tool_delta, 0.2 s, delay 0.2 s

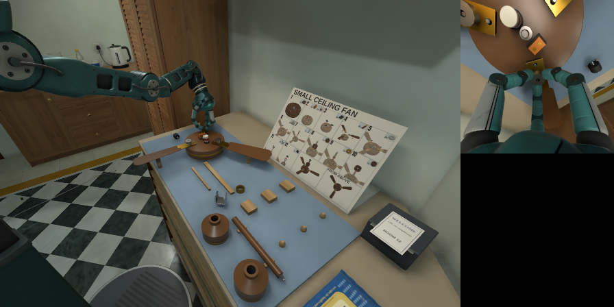R -127 475 883, -5 100 -3, -76 -1 65, 17, tips 0 -16 151, 15 9 151, -14 8 151. Base. Camera 566, -1 58 81, 100 2 0

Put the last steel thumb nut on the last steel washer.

R500500502500501500505t500497500i502502500m498502500 B500500500
